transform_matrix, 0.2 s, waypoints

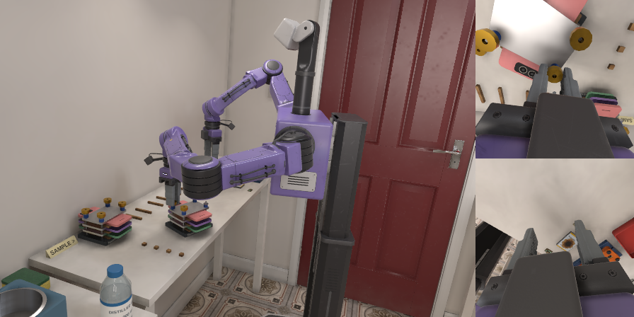R 402 -240 167, 0 0 -100, 61 -79 0, 60. L 452 140 104, 0 0 -100, 27 96 0, 23. Base. Camera 122 1192 566, 11 -96 -27, -99 -13 6
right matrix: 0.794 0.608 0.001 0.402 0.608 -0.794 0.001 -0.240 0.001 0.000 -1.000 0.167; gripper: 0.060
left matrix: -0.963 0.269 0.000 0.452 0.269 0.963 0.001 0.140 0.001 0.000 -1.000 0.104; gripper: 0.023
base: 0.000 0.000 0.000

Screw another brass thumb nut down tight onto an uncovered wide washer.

right matrix: 0.788 0.616 0.002 0.402 0.616 -0.788 0.001 -0.240 0.002 0.001 -1.000 0.167
left matrix: -0.878 0.478 0.000 0.452 0.478 0.878 0.001 0.140 0.001 0.000 -1.000 0.103; gripper: 0.015
